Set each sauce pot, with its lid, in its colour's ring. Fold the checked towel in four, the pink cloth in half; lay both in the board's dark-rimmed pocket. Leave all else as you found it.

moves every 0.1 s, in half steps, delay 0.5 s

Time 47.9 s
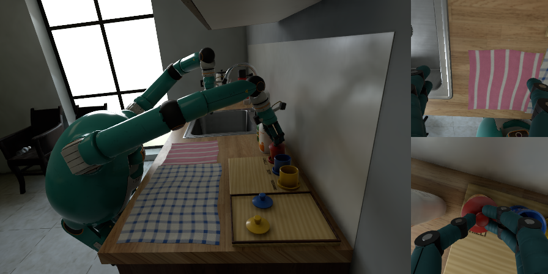C522 R558588448533594509524500403008t500488644i512512646m488514647e469543417 L501565513500600500491500400126t500575645i512426647m488426647e455523569

hold
Rt500508497i500494498m500489495
Rt500504499i500497499m500494498
Rt500500499i500501500m500501500
Rt500499500i500502500m500502500
Rt500497500i500503500m500503500
Rt500496500i500504500m500503500
Rt500493500i500507500m500505500
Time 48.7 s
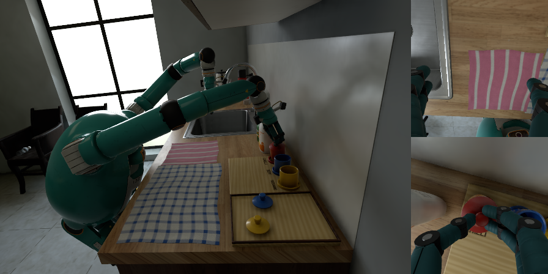C522 R558587448533594509524500403009t500487645i512512646m488514647e469543417 L501565513500600500491500400126t500575645i512426647m488426647e455523569

Rt500495501
Rt500496501
hold
hold
R500496498t500494500i500505500m500505499
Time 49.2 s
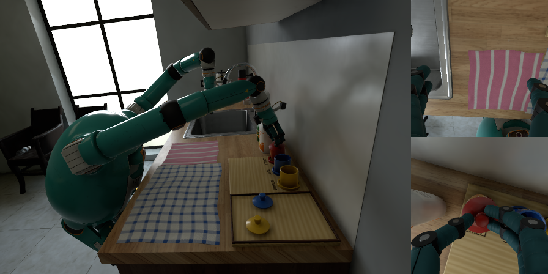C522 R558588448533594509524500403016t500483645i512516646m488518647e469543417 L501565513500600500491500400126t500575645i512426647m488426647e455523569

R498490496
R493482484m500504500
R483474461500502502500i500502500
R472478435500502504500
R463490417498502504500
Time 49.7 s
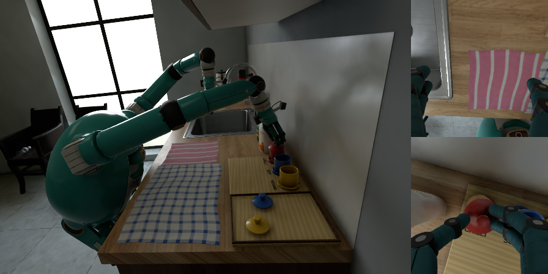C522 R558588448533594509524500403025t500479645i512521646m488521647e469544417 L501565513500600500491500400126t500575645i512426647m488426647e455523569

R458500404498504504500e466466395
R454502400500506504500
R454502400500504504500
R456504400500504506500
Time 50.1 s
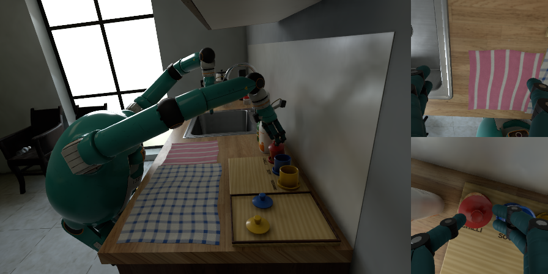C522 R556584444533594508524500403036t500473645i512525646m488526647e468540412 L501565513500600500491500400126t500575645i512426647m488426647e455523570

R458508400e457496422
R458518402500502504500e453498426
R457526408
R461534412
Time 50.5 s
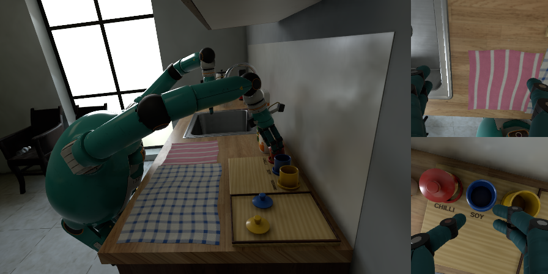C522 R547583424531595506521500402036t500473645i512526646m488526647e461533389 L501565513500600500491500400126t500575645i512426647m488426647e455523570

R469532431
R478522453
R489512476
R496504490
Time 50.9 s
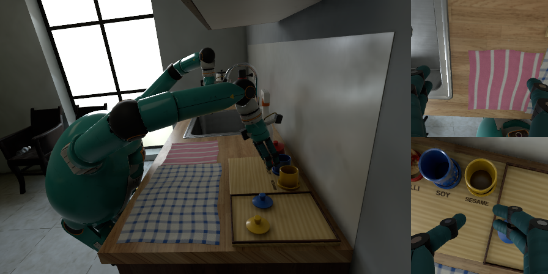C522 R537585402529596506519500402036t500473645i512526646m488526647e451532371 L501565513500600500491500400126t500575645i512426647m488426647e455523570

hold
hold
R500502502t500501500m500499500
R500510502t500502500i500499500m500498500
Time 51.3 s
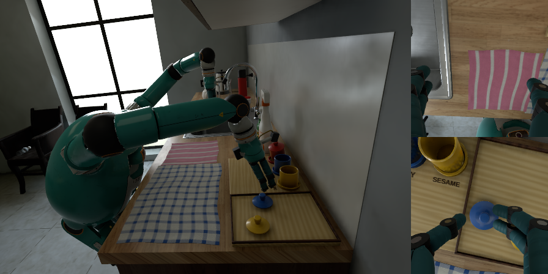C522 R530591386529596506519500402036t500473645i512526646m488526647e443535359 L501565513500600500491500400126t500575645i512426647m488426647e455523570

R500522500500502500500t500506499i500495499m500495499
R498534500t500502500i500499500m500498500
R498540500t500506498i500495499m500495499
R500530500t500499500i500500501m500500501e500502500
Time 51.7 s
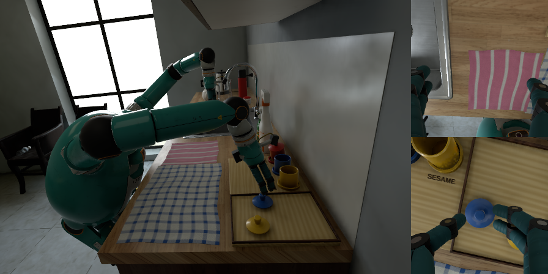C522 R529592385528596506519500402036t500473645i512526646m488526647e442536358 L501565513500600500491500400126t500575645i512426647m488426647e455523570

R500518500
R500508500m500501500
Rt500499501
R500500500
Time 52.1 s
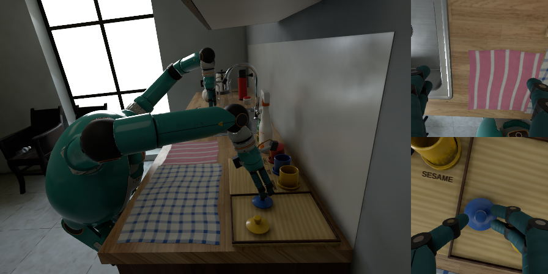C522 R529597385528596505518500402029t500477645i512523646m488523646e442537358 L501565513500600500491500400126t500575645i512426647m488426647e455523570

Rt500503500i500495499m500496500
Rt500511500i500488500m500489500
Rt500503499i500497499m500498500
Rt500502500i500498500m500498500
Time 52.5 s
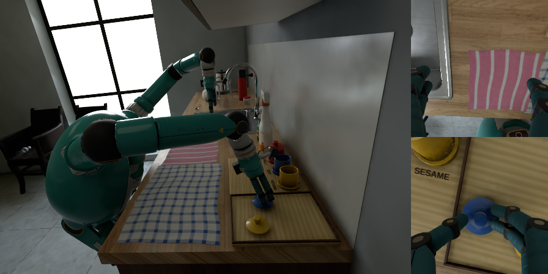C522 R529601385528596505518500402030t500476645i512523647m488523647e443538358 L501565513500600500491500400126t500575645i512426647m488426647e455523569

Rt500503500i500498500m500498500
Rt500506499i500495499m500495499
Rt500502500i500497500m500497500
Rt500501500
Rt500505498i500497499m500496499
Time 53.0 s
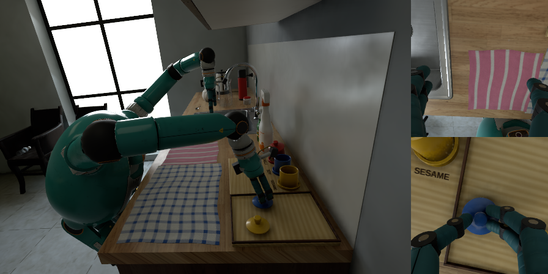C522 R529601385528596505518500402016t500483645i512516647m488516647e443538358 L501565513500600500491500400126t500575645i512426647m488426647e455523569

Rt500510496i500493497m500493497
R500498500t500510496i500493497m500492497
R500488500t500510496i500493497m500491496
R500474500i500493498m500491497
